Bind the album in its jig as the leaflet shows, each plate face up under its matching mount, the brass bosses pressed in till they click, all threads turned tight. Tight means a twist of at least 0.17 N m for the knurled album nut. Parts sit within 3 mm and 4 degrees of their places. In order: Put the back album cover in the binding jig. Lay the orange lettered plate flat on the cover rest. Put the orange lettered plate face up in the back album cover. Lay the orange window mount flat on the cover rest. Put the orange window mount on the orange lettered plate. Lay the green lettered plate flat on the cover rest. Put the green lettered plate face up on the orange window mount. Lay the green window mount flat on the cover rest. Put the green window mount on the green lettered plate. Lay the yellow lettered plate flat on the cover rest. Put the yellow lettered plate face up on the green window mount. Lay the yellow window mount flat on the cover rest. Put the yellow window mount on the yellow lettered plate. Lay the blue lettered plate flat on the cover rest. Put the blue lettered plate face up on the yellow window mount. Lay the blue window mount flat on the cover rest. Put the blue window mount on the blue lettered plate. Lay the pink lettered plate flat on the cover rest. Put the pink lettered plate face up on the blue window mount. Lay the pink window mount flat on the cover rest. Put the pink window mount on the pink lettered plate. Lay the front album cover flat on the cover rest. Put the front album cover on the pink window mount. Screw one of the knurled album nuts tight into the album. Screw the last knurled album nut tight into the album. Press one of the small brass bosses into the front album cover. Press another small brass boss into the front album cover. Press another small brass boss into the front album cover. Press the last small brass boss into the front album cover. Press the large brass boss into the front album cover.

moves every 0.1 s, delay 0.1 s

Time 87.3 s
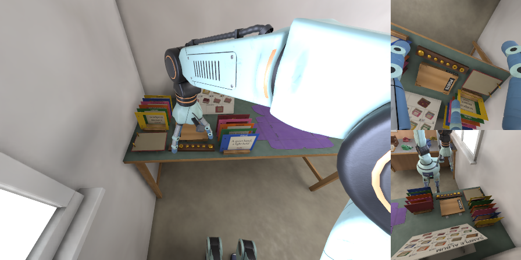C547 R495592330500600500400500505142t500418647i571541647m429541647e543516259 E504546

hold
Rt500498499i502501499m498501499
Rt500490495i509505495m491505495
Rt500481488i518510489m482510489
Rt500477483i521512484m479512484
Rt500482485i517510486m483510486
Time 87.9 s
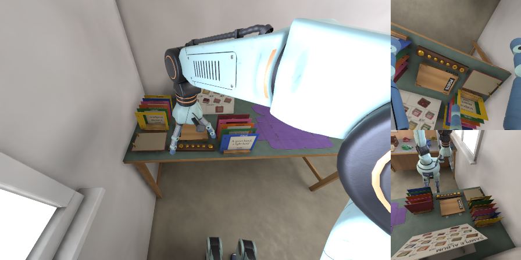C547 R495592330500600500400500505142t500400636i586549638m414549638e543516259 E504546

hold
hold
hold
hold
R500497500
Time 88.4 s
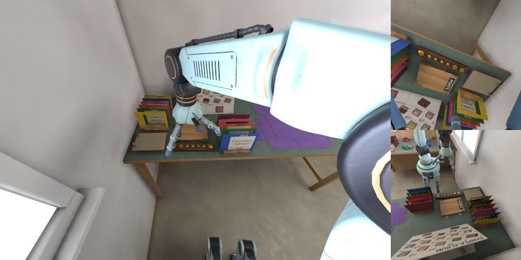C547 R495592330500600500400500505142t500391627i596555629m404555629e543516259 E504546

R500491500e500491500
R500483500e500482500
R500476502e500477500
R500473502500500500500e500477499
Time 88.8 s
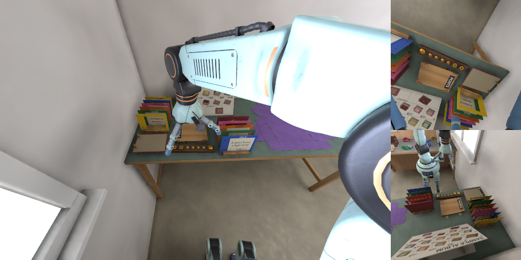C547 R495591331500600501400500505142t500391627i596555629m404555629e542516260 E504546

R500475500e500477499
R500477500e500476499
R500480500e499476500
R500481500500500500500e499475500
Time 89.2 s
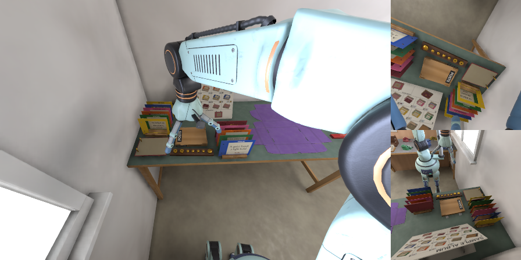C547 R495590331500600501400500505142t500391627i596555629m404555629e542515260 E504546

R500485500e499475501
R500491500e498478502
R500498499499500500500
hold
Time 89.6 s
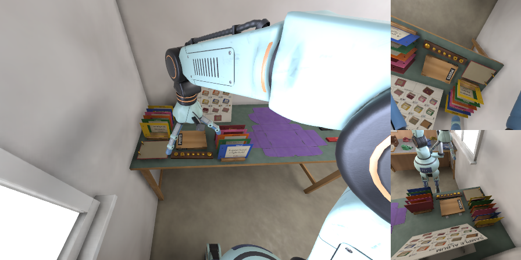C547 R495594332500600500400500505142t500391627i596555629m404555629e542514260 E504546

hold
hold
hold
hold
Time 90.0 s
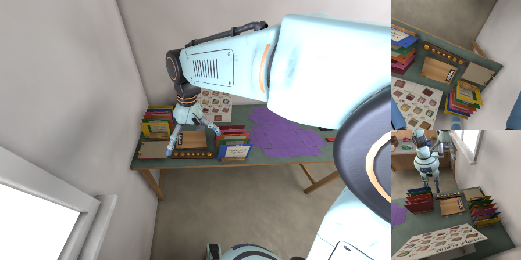C547 R495593332500600500400500505142t500391627i596555629m404555629e542514261 E504546

R501500501 B500500501
R502500500 B500500502
R503499501500501500500 B501500504
R504499502500502500500 B501500506
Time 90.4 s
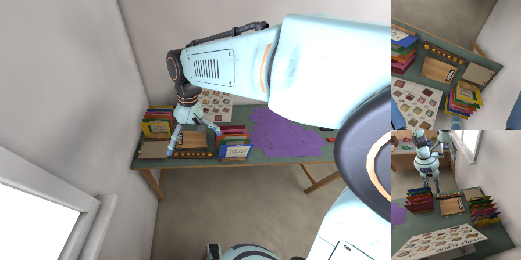C547 R496593332500600500400500505142t500391627i596555629m404555629e542514261 E504546

R505500503 B501500507
R506500502500502500500 B501501508
R507499502 B501501509
R508500503500502500500 B502500511
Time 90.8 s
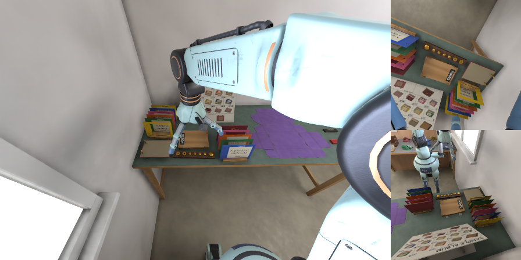C547 R498593333500600500400500508142t500391627i596555629m404555629e543514261 E504546

R509500503500503500500 B502500512
R511499504501503500500 B502501514
R511499504501503500500 B502501515
R511500503500503500500 B502501516
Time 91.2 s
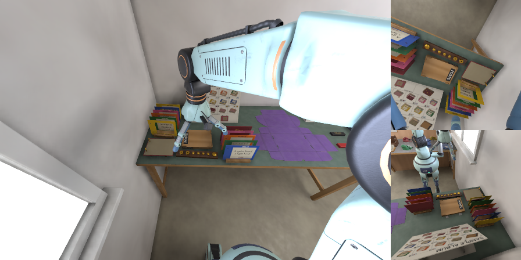C547 R502593335499600501401499513142t500391627i596555629m404555629e544514260 E504546

R513500503500503500500 B502500517
R515500504500504499500 B503500518
R515500503500504499500 B503501518
R515500504500504500500 B503501519
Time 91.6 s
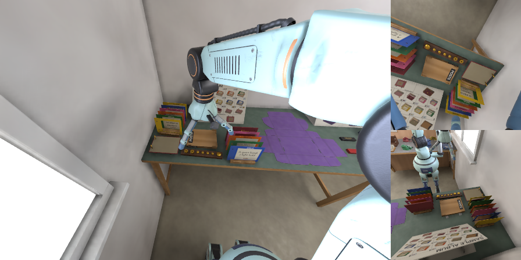C547 R509593336500600501402500518142t500391627i596555629m404555629e546513260 E504546

R515500504500504500500 B503501521
R517500503500504500500 B503501522
R517499503500505500500 B503501522
R517499503500505500500 B503501522
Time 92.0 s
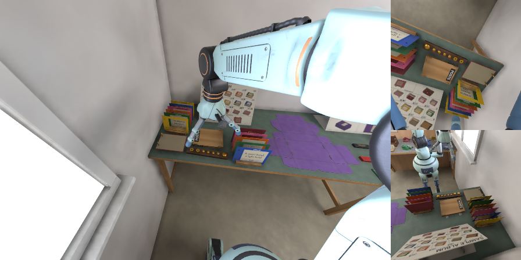C547 R515593338499600501403499524142t500391627i596555629m404555629e548513259 E504546

R517500502500504499500 B503501523
R518500502500505499500 B503501523
R518500502500505500500 B503501523
R519500502500505500500 B503501524
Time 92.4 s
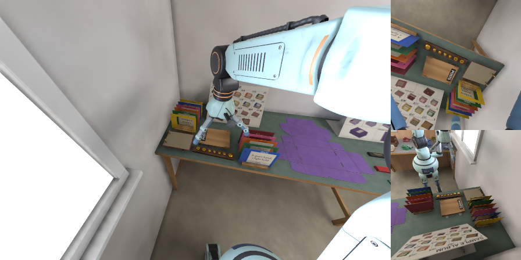C547 R523593339500600501405500531142t500391627i596555629m404555629e550513258 E504546

R519500502500505500500 B504501525
R518500501500505500500 B504501524
R519500501500505500500 B503501524
R519500500500505499500 B503501524
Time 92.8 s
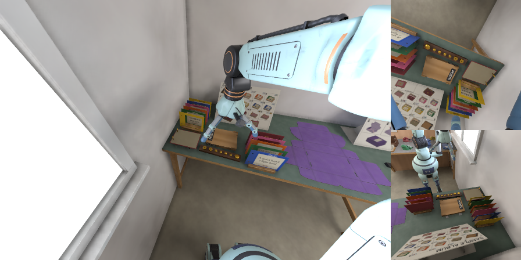C547 R532593339499600500408499539142t500391627i596555629m404555629e552512257 E504546

R518499499500504499500 B503501524
R518500500500504500500 B503501524
R518500500500505500500 B503501523
R518500499500505500500 B504501522
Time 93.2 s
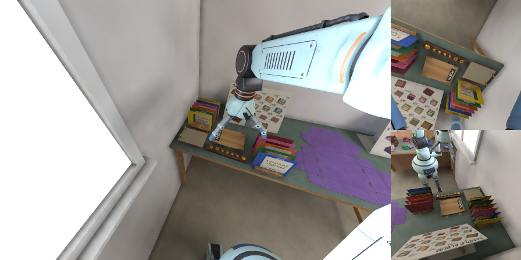C547 R539593339499600501411499545142t500391627i596555629m404555629e553512256 E504546

R517500498500505500500 B504501522
R516500498500504499500 B503501522
R515500498500504499500 B502500520
R515500498500504500500 B502500519
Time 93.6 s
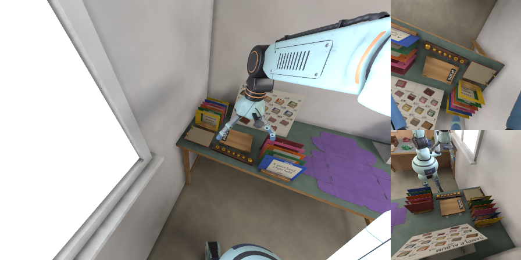C547 R547593339500600501414500551142t500391627i596555629m404555629e554511254 E504546

R515499498500504500500 B503501518
R514500498500504500500 B503501518
R512500498500503500500 B503501517
R512500498500503500500 B502501516
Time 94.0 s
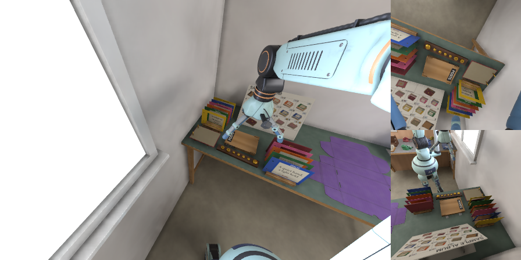C547 R554593338499600501417499556142t500391627i596555629m404555629e556511253 E504546

R511500497500503500500 B502500515
R510500497500503499500 B502500513
R509500498 B502501512
R508500499500502500500 B501501511
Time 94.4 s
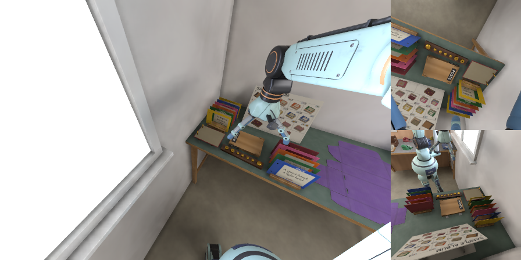C547 R558593337500600501420500560142t500391627i596555629m404555629e556511252 E504546

R506500499500502500500 B501500509
R506500498500502500500 B501500508
R506500499 B501500507
R503500499500501500500 B501500505
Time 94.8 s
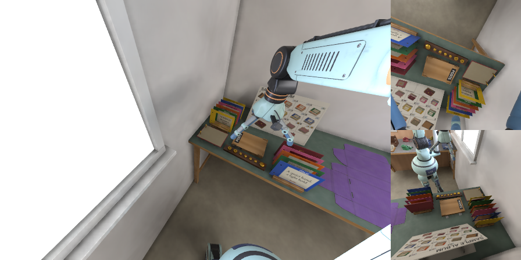C547 R561593337500600501421499562142t500391627i596555629m404555629e556511252 E504546

R502500499 B501500503
B500500502
hold
hold
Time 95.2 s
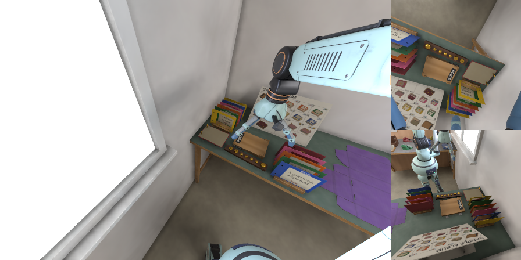C547 R562593336500600501422499562142t500391627i596555629m404555629e556511252 E504546

hold
hold
B501500500
B508500500
B520499501
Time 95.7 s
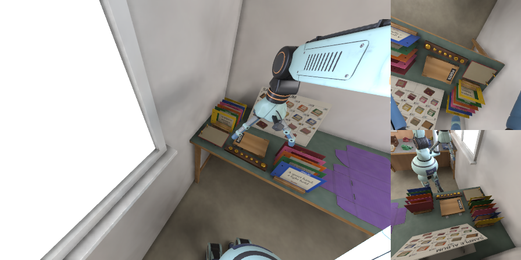C547 R562593337500600501422499562142t500391627i596555629m404555629e557511253 E504546

B533499502
B544498502
B552498502
B558498502
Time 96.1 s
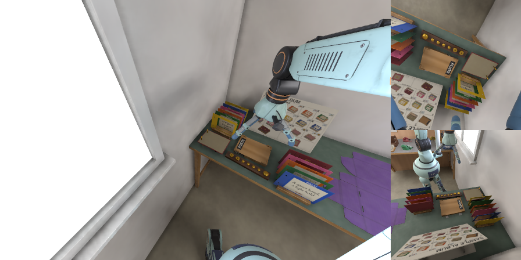C547 R562593336500600501422499562142t500391627i596555629m404555629e556511252 E504546

B561498502
B562498502
B557498502
B552498502
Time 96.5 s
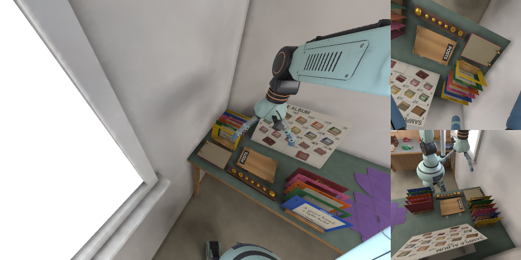C547 R562594336500600501422499562142t500391627i596555629m404555629e556511248 E504546

B543498502
B533499502
B520499501
B508500500
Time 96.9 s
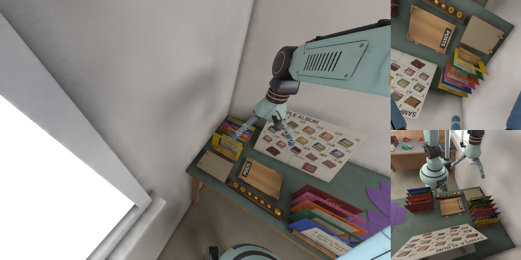C547 R562594336500600500422500562142t500391627i596555629m404555629e556511250 E504546

hold
hold
hold
hold
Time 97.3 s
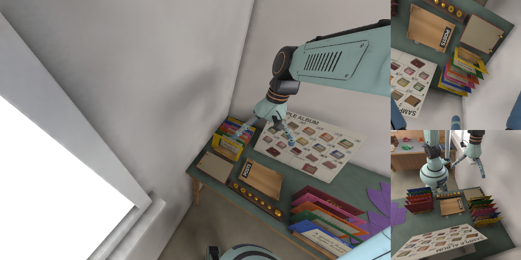C547 R562593336500600501422499562142t500391627i596555629m404555629e557511253 E504546

hold
hold
hold
E492500
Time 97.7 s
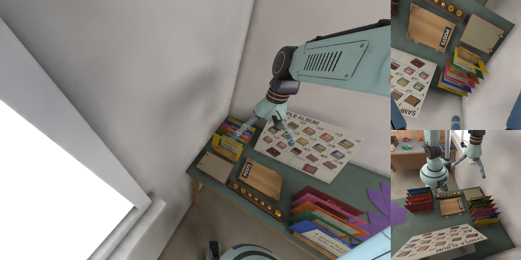C547 R562593336500600501422499562142t500391627i596555629m404555629e557511252 E504546

E469502
E436504
E404506
E382508
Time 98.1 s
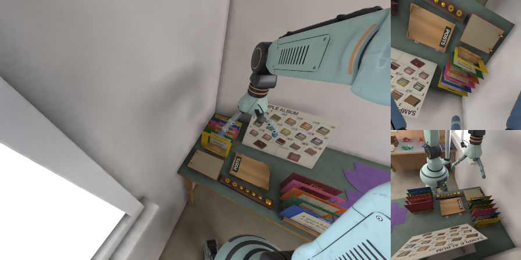C548 R537593347500600501410499543142t500391627i596555629m404555629e550510264 E491547

E374508
E384508
E409506
E445504
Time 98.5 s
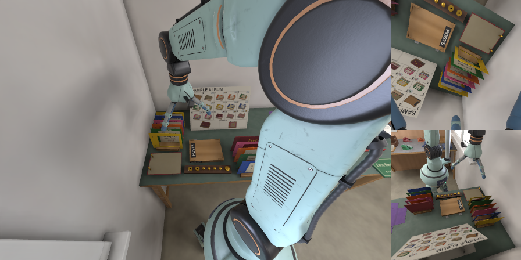C549 R480592350499600501400499498142t500391627i596555629m404555629e530510282 E464549

hold
hold
hold
hold
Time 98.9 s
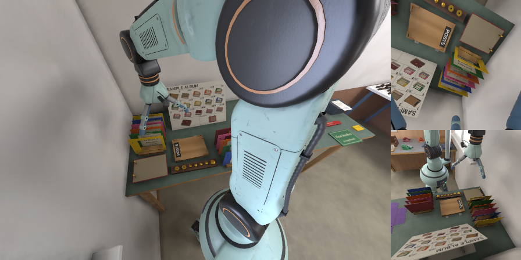C550 R464592346499600500401499485142t500391627i596555629m404555629e523510285 E457550

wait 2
R499510494t500505504i495497503m505497503
R498521487500499500500t500506504i492495507m508495507
R495533480500498500500t500504503i496498502m504498502
R493542476500498500500t500508505i489494508m511494508
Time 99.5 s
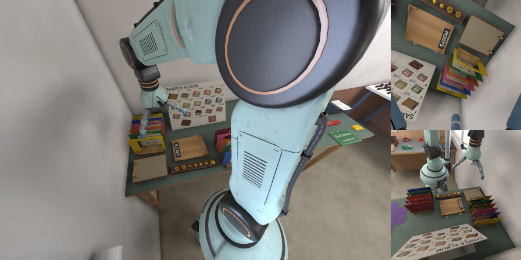C550 R464597343499600500401499484142t500395630i591553632m409553632e523509285 E457550

R491548476500498500500t500517509i476486513m524486513
R488550479500498500500t500499500i502501498m498501498
R485551483
R482550487500498500500
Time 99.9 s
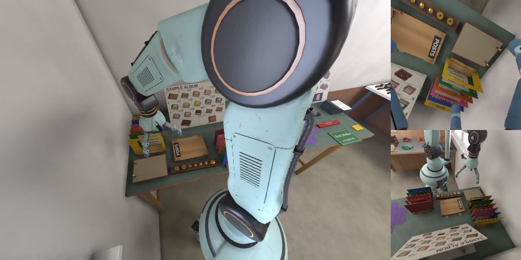C550 R459620332500600501402500481142t500403635i580546640m420546640e515512289 E457550

R479549492
R476549496500499501500t500499499
R475550498500499501500
R475548499500498501500
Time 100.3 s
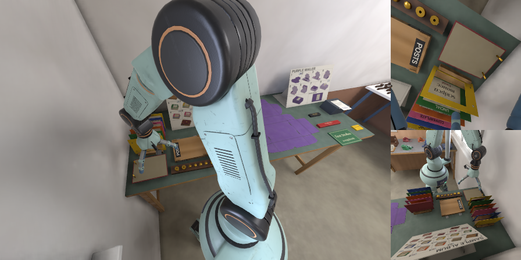C550 R451640329500600501402501479142t500396632i589551633m411551633e503517295 E457550

R477547499
R481544500500499501500
R488535500
R495524501
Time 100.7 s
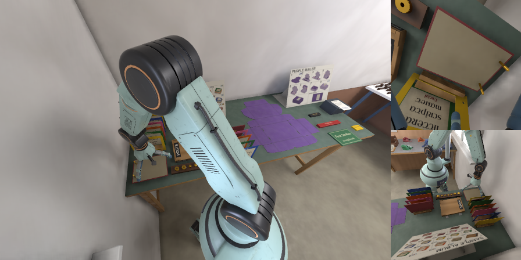C550 R441661328500600500403500477142t500396631i589551633m411551633e487529303 E457550

R499513501
hold
R500500500500500500500
hold
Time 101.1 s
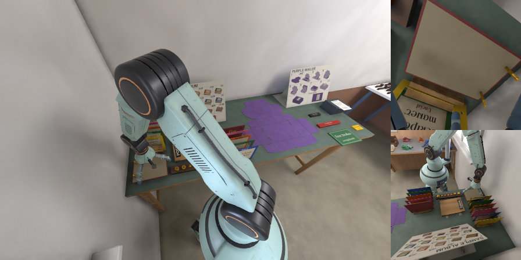C550 R439667328500600500403500477142t500396631i589551633m411551633e483534305 E457550

R500501500
R502509500500499500500
R503517500500498500500
R502520501
R501518501
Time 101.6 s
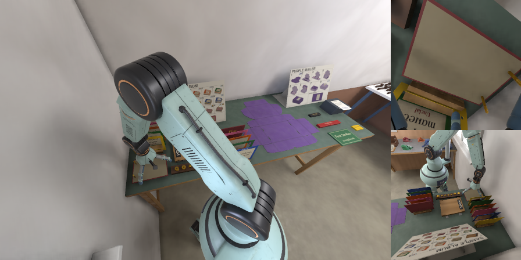C550 R440672329500600500403500475142t500396631i589551633m411551633e480537307 E457550

R500511500
hold
hold
Rt500506505i494497504m506497504
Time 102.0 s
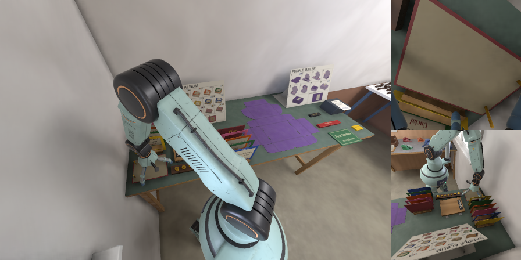C550 R440676329500600500403500475142t500396631i589551633m411551633e478539308 E457550

Rt500512510i489494509m511494509
Rt500512509
Rt500512508i489494508m511494508
Rt500512507i489493507m511493507
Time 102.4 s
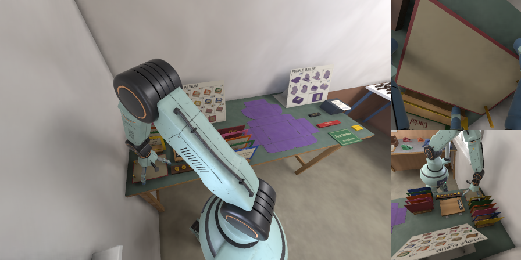C550 R440676329500600500403500475142t500408640i580546641m420546641e479539308 E457550

Ri495497503m505497503
Rt500498498
Rt500501499i491495504m510495504
Rt500506501i484492506m516492506
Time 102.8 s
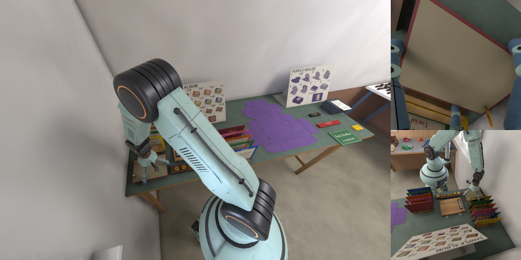C550 R440676329500600500403500475142t500412643i577544643m423544643e479539308 E457550

Rt500508503i484492506m516492506
Rt500508503i484493506
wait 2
R500496500
R500491500
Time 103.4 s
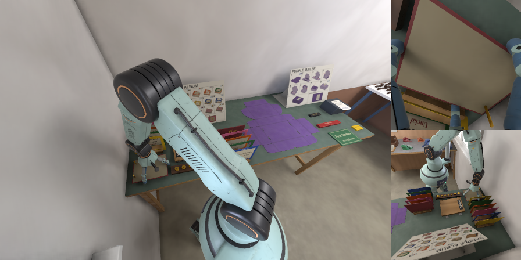C550 R440675329500600500403500475142t500414643i576542644m424542644e479538307 E457550

R501484500
R506478500
R522480500
R539484501
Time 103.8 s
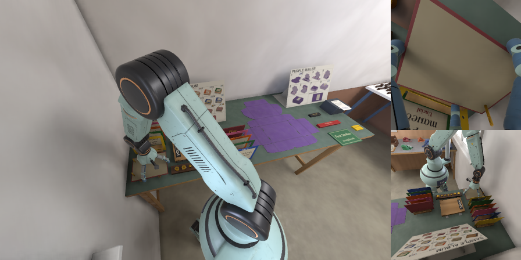C550 R445668329500600500403500475142t500414643i576542644m424542644e485532305 E457550

R549488502
R554490502i484494506m516495506
R554493503
R555495506
